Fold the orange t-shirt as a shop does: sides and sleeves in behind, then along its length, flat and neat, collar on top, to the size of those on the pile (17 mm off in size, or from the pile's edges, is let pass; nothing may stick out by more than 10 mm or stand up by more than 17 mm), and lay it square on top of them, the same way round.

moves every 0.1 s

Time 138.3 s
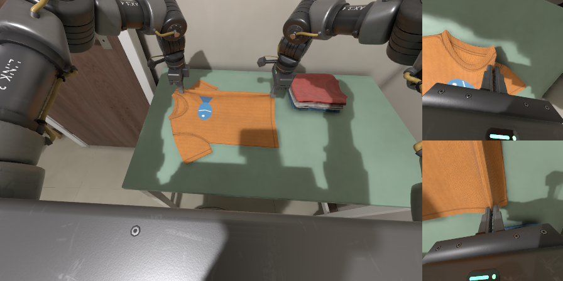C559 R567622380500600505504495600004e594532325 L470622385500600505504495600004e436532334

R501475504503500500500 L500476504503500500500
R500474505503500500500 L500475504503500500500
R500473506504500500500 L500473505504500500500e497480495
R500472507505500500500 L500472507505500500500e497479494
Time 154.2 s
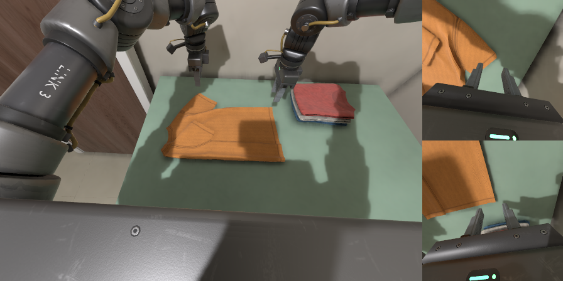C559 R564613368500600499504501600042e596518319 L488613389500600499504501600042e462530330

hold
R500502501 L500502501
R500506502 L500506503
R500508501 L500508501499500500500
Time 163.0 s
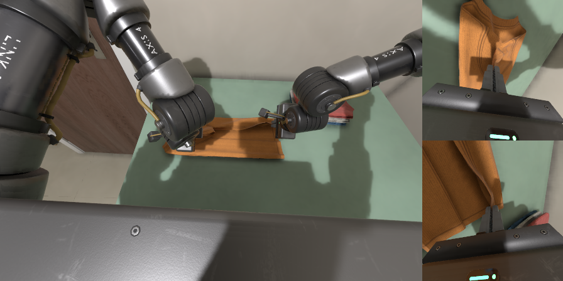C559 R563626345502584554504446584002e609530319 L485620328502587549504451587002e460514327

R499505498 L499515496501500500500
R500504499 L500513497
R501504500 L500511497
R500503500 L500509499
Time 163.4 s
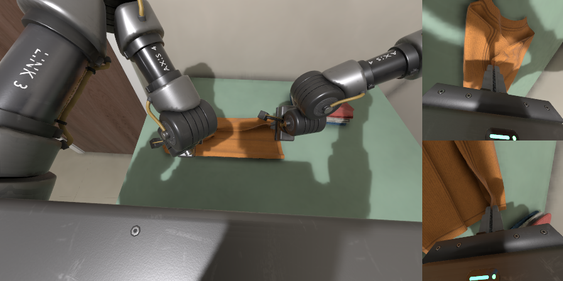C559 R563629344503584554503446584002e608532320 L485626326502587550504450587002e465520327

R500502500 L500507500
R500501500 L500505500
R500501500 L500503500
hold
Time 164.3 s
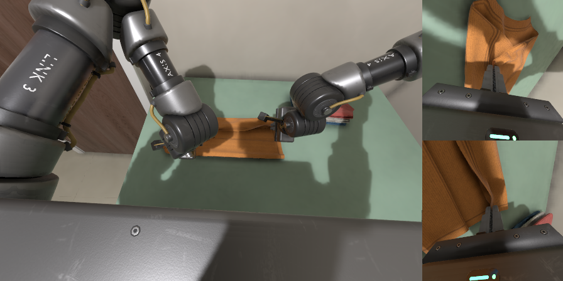C559 R563629344503584554503446584002e608533320 L486628326502587550504450587002e466523328

R499501495 L500500498
R499500495 L500500498
R500499496500500500510 L500500498500500500510
R500499498498500500500 L500499499499500500500
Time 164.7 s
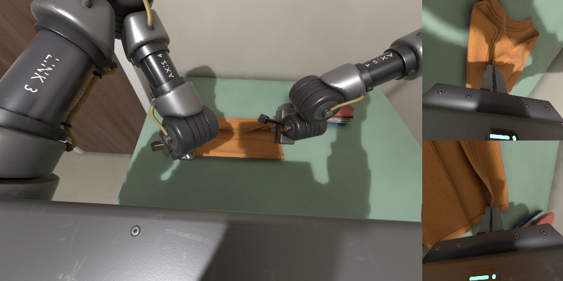C559 R563629342502584554503446584005e607532321 L486628325502587550504450587010e467523328

R500499499496500500516 L500499500498500500514
R500499500494500501500 L499499500496500500500
R500500500491500501500 L499500500494500500500
R500500500489500501500 L500500499492499500500
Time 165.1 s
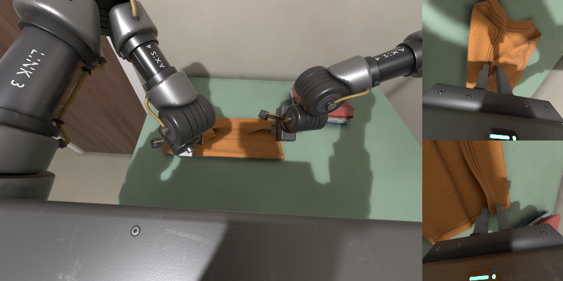C559 R563629342502589545504455589018e610531319 L485627325502590544504456590018e461522329

R499500499489500501500 L500500499491500501500
R499501497488500501500 L500500497489500500500
R499501495488500500500 L500501496488500500500
R500501494488500500500 L500501494488500500500
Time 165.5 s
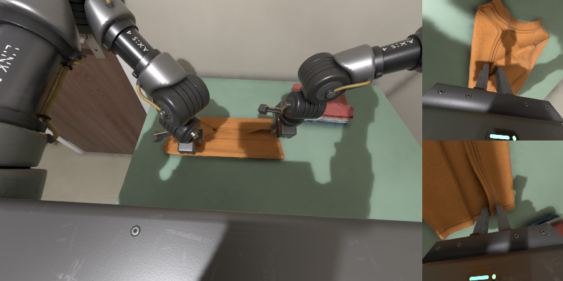C559 R563630340501595531504469595018e612529317 L486628324502595531504469595018e449522331

R500501492488500501500 L499501492488500501500
R500501491488500501500 L499500491488500501500e483499501
R500501490488500501500 L500500489488500501500
R499500489489500500500 L500499489489500500500
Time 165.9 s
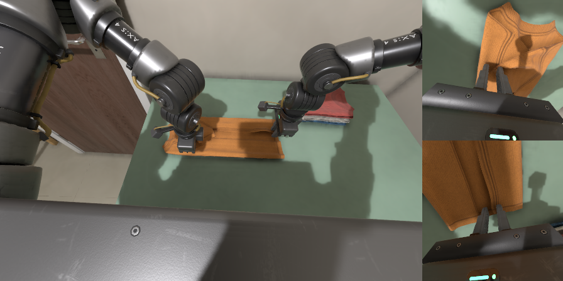C559 R563630336500599512504488599018e613529317 L485628320500599512504488599018e442522332

R499499489490500500500 L499499489490500500500
R499497490492500500500 L499497490491500500500
R500494491493500501500 L499494491493500500503
R501490491e502490496 L498490492496500501500
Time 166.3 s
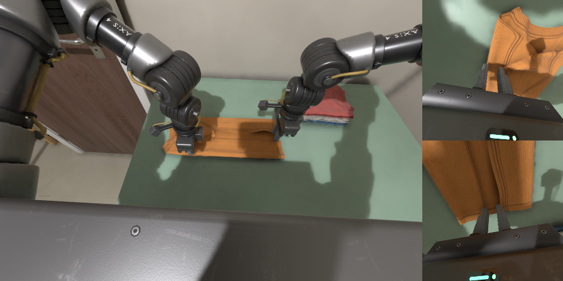C559 R563628332500600501504499600018e613528317 L485626316500600501504499600021e437523332

R503485492498500500506 L497485493498500501504
R505480493 L495479496
R508475494500500500511 L493474499500500500505
R512471494500500500500 L490471503
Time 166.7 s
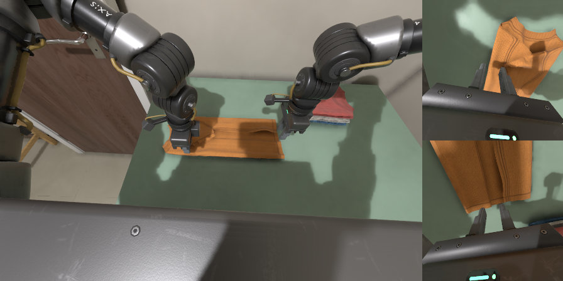C559 R565619329500600500504500600029e616522313 L483617314500600500504500600029e434516330

R516469494500500500506 L489469506500500500506e479473487
R519470494 L488470509e476475487
R520472495500500500504 L487472511500500500504e478479487
R519478496 L488478511e481485489
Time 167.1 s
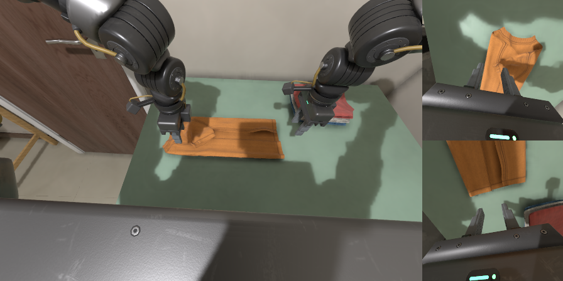C559 R573607328500600501504499600039e623514304 L477605318500600500504500600039e425506324

R515485497 L490485509e485490492
R511491498 L493491507
R507494499 L495494505
R503497500 L497497502
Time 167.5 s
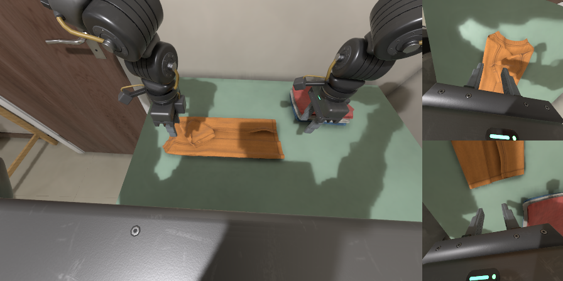C559 R577604327500600500504500600039e627512299 L475601321500600500504500600039e420503322

R501499500500500500503 L499499501500500500503
hold
R500500500
hold
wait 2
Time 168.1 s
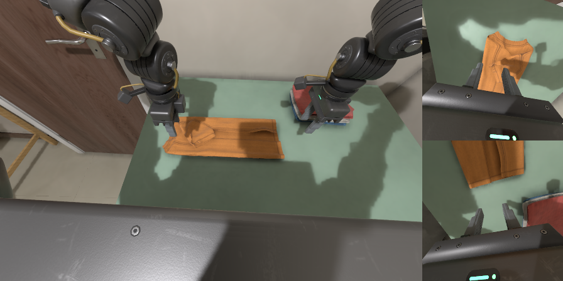C559 R577603327500600500504500600042e628512299 L475601321500600500504500600042e420503322

B502500495
B505500482
R501500500 B509500464
L502500501 B513499449
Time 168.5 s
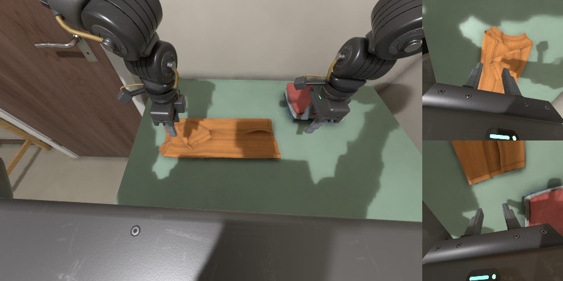C559 R578603327500600500504500600042e628511299 L475601321500600500504500600042e420503322

R503501500499501500500 B515499441
B515499442
R500500499500500500500 B513499450
B510500464
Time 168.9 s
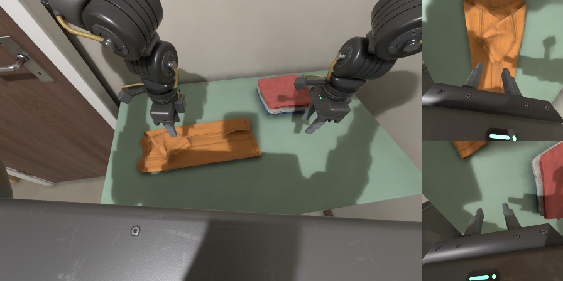C559 R578604326500600500505500600042e627511299 L475601321500600500504500600042e419503321

B504500483
R498499501 L498500499
R497499500
hold
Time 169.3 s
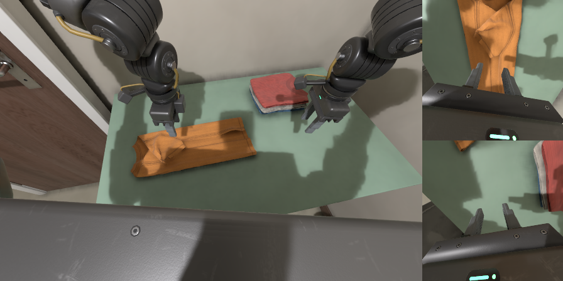C559 R577603327500600500504500600042e628512299 L475601321500600500504500600042e420503322

hold
hold
hold
hold
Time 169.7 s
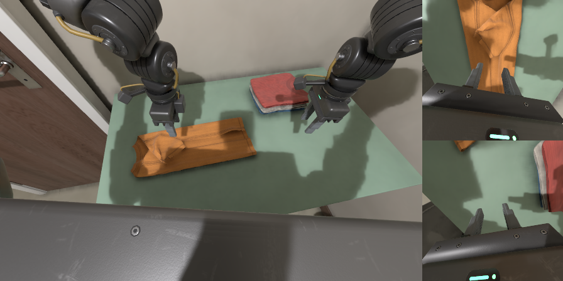C559 R577604327500600500504500600042e627512299 L475601321500600500504500600042e419503321

L501500500500501500500
L503500501500502500500
L507500502500503500500
L510500502500505500500
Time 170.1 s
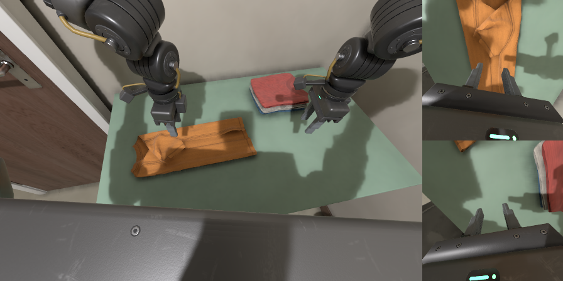C559 R577604327500600500504500600042e627512299 L476601321500600500507500600042e421503322

L512500502500507500500
L515500503500509500500
L518500504500511500500
L521501505500512500500
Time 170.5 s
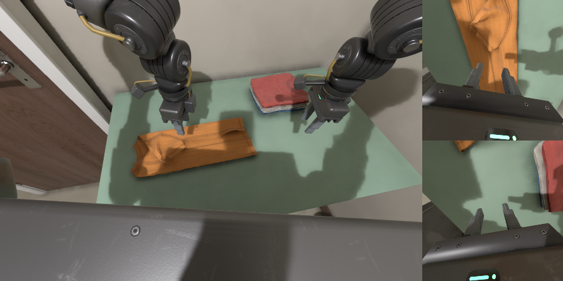C559 R577604327500600500504500600042e627512299 L482601323500600500520500598042e427504323

L523501505500513500500
L524501505500514500500
L526502506501515499500
L527502506501516499500e526500500
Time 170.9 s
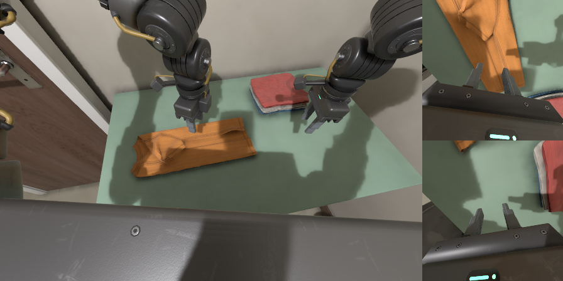C559 R577604327500600500504500600042e627512299 L492602325500600500539500592042e437505325

L528502507500517500500e528500499
L529502507500517500500e529501499
L530504507500518500500e529503499
L530504507501518500500
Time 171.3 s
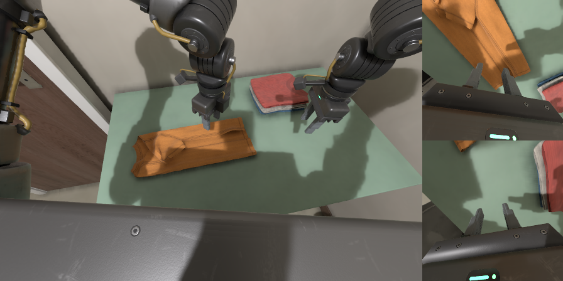C559 R577604327500600500504500600042e627512299 L504603328500600500561500579042e449505324

L530505507500518500500
L531506507500519499500
L532508507500519499500
L531510507500518500500
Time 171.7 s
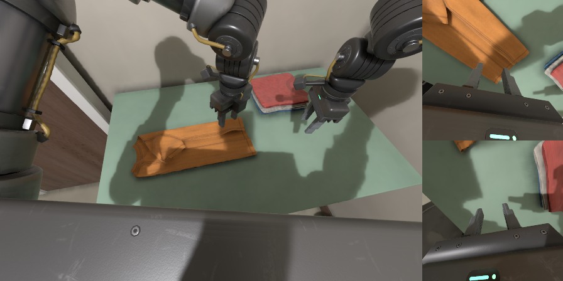C559 R577604327500600500504500600042e627512299 L516605331500600500578500563042e461508323

L529512506501517500500
L527513506501517499500
L522513505500516499500
L519513504500515500500
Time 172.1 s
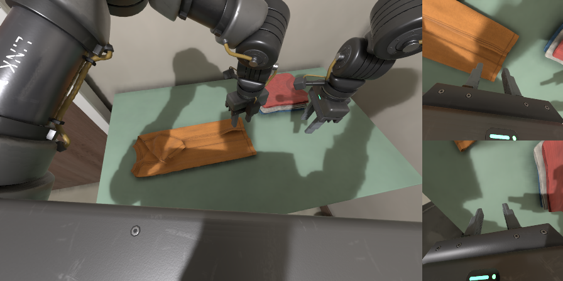C559 R577604327500600500504500600042e627512299 L527610334500600500591500541042e473513321

L515514503500511501500
L512515503500508501500
L509515502500506501500e513517500
L507515501500505502500e510520502
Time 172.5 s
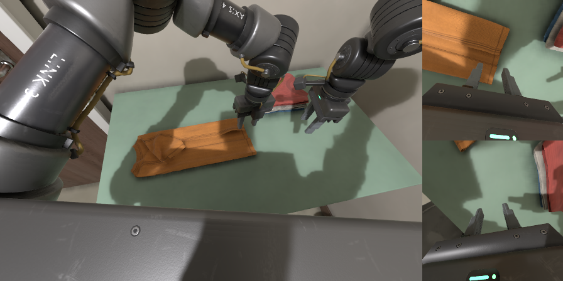C559 R577604327500600500504500600042e627512299 L534617335498600499597502526042e481518320

L505513501500503502500e509519502
L504511501500502501500e507514501
L503508500500502501500e505509500
L501504500
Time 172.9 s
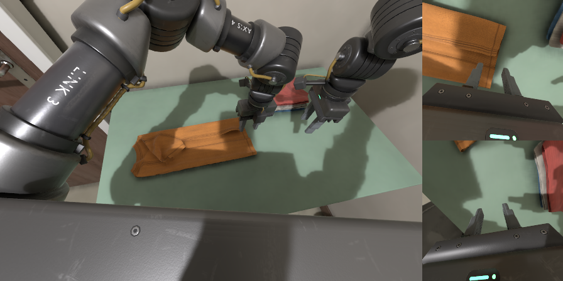C559 R577604327500600500504500600042e627511299 L536622336496600499598504522042e484524321

L500502500
hold
hold
hold
L500501500
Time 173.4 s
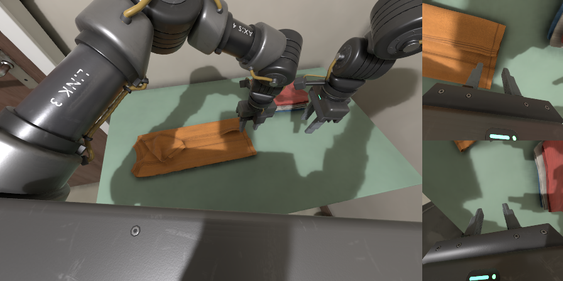C559 R577604327500600500504500600042e627512299 L536623336496600499598504521042e484525321

L500504500
L500509500
L500512500e501512503
L500514499e500518505
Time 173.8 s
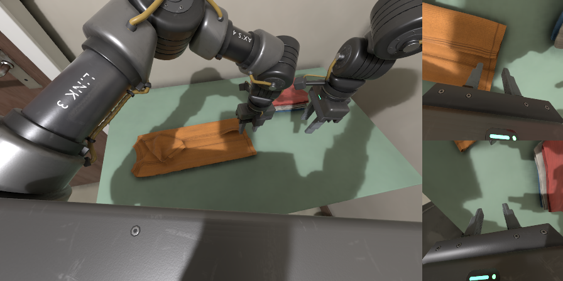C559 R577604327500600500504500600042e627512299 L536626336496600499598504522042e485528321

L500515499
L500515500
L500513500e502514502
L500510499e500515503
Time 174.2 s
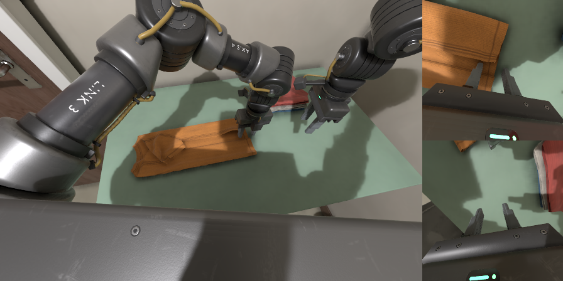C559 R577604327500600500504500600042e627512299 L536632336496600499598504521042e485534323

L500507499
hold
hold
hold
L499501500500500500495
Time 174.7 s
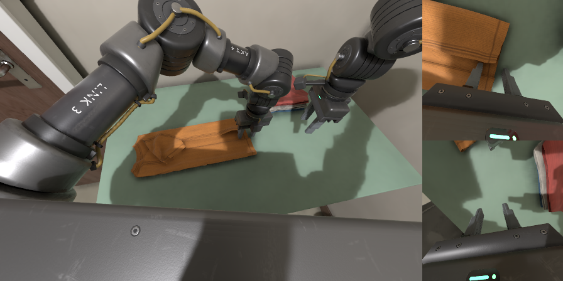C559 R577604327500600500504500600042e627512299 L536633336496600499598504522043e485537323

L498501500500500500491
hold
L499501500500500499496
L498501500
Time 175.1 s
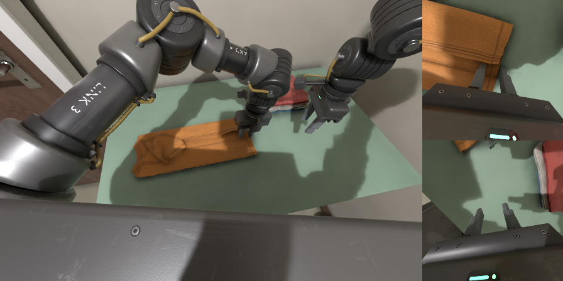C559 R577604327500600500504500600042e627512299 L536633336496600499598504522030e484537324

L498502500500500499495
L498502499
L499502499500501500496
L498502500
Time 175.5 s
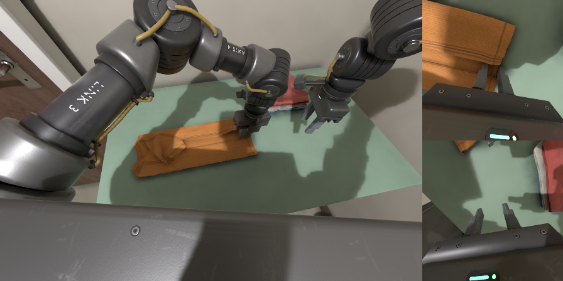C559 R577604327500600500504500600042e627512299 L535633335496600499598504521022e483536324

L499502500500500499495
L498502500
L498502499500500499496
hold
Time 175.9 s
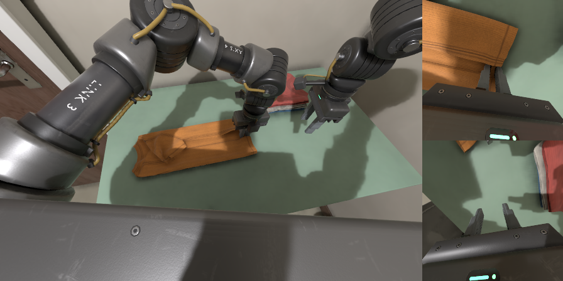C559 R577604327500600500504500600042e628512299 L534633335497600499598503521013e482536325

L499502500500500500496
L498502500
L498502499500500499497
hold
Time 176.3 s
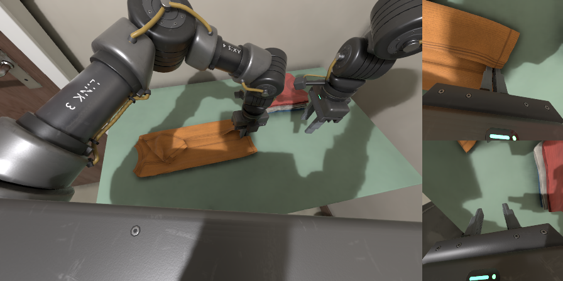C559 R577604327500600500504500600042e627512300 L534633335498600500598502521005e481536325

L498502500
L498502499
L498502499
L498502499
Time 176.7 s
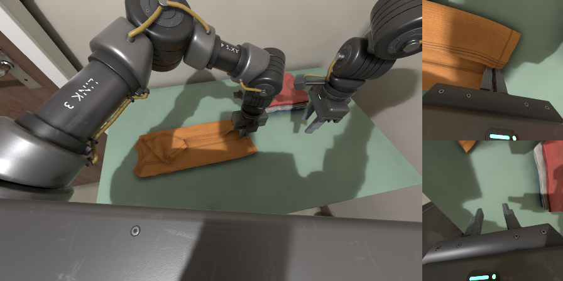C559 R577604327500600500504500600042e627512299 L533633335498600500598502521005e480536326

L497502499
hold
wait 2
L499501500
L498498500
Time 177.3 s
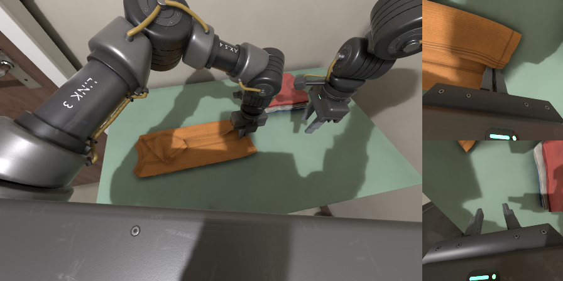C559 R577604327500600500504500600042e627512299 L533633335498600500598502521004e479536326

L497494499
L496489499
L495485499
L494482499500500499500
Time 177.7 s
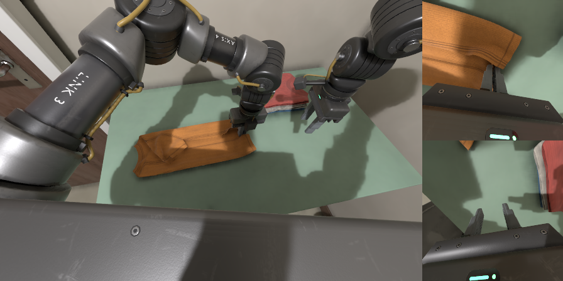C559 R577604327500600500504500600042e627511299 L531629334498600500598502521004e477533326

L492479497
L488477497
L485475496500500499500
L483474497
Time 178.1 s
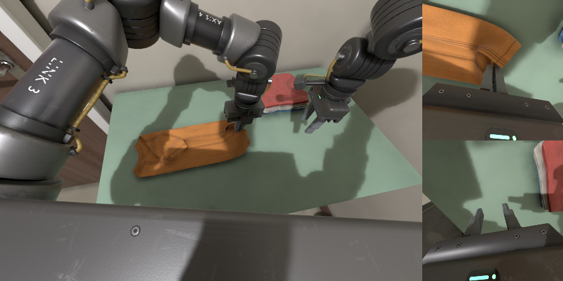C559 R577604327500600500504500600042e627512299 L526618333500600500598500521004e471526327

L481473496500500499500
L480473495500500499500
L477472495500500499500
L476472495500500499500
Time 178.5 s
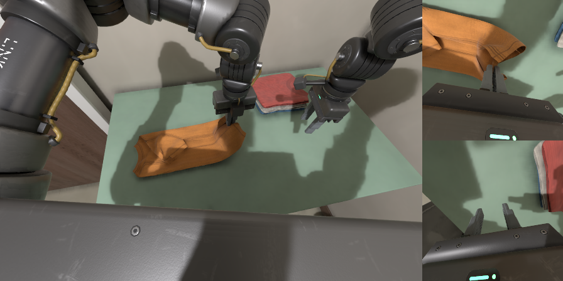C559 R577604327500600500504500600042e627512299 L518608331501600501598499521004e460518328

L475472495500500498500
L474472494500500497500
L473474494500500497500e464480495
L472475494500500497500
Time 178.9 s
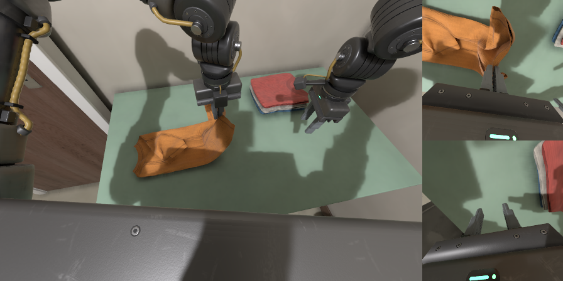C559 R577603327500600500504500600042e627511299 L506595329505600501598494521004e445509327

L472478493500500496500
L471480493501500495500
L471483494501500495500
L471487494501500495500
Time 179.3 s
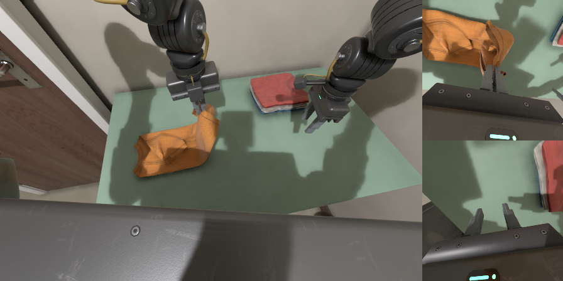C559 R577603327500600500504500600042e628511299 L494587326513599503597487521004e427505324

L473492494501500495500
L475497495501500495500
L478501495501500495500
L480502496500500495500
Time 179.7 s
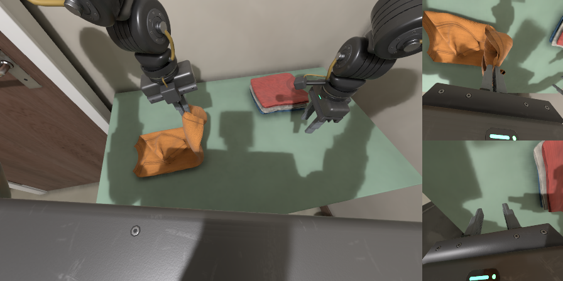C559 R577603327500600500504500600042e628511299 L484586324520598505596479521004e411506321

L483503496500500495500
L487503497500500496500
L491503498
L494502499500500499500
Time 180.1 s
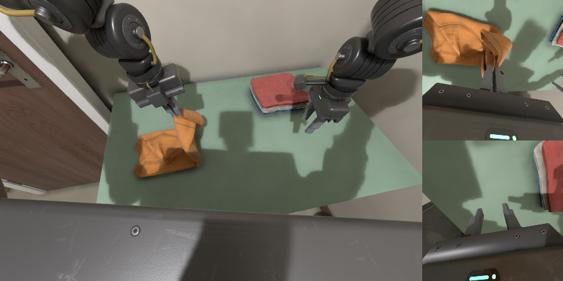C559 R577603327500600500504500600042e628511299 L479587322525597505594475521004e401510319

hold
hold
hold
hold
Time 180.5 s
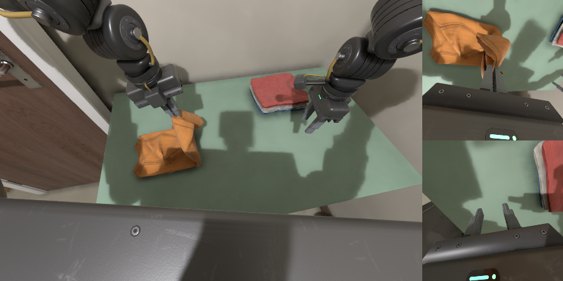C559 R577603327500600500504500600042e627511299 L478588322525597505594474521004e400510318

hold
hold
hold
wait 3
L501499500501501500500e501496499
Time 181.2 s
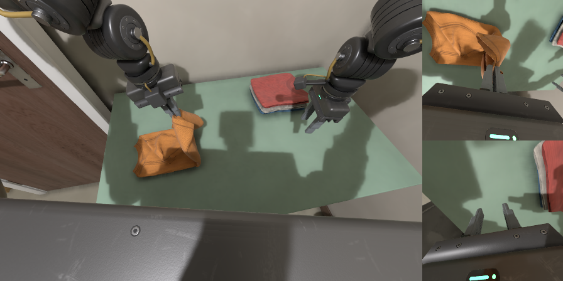C559 R577603327500600500504500600042e627511299 L478588322525597505594474521004e400510318

L502498500501502501500e504495500
L505497500500505501500e508495501
L508496501499507502500
L510495503500509503500
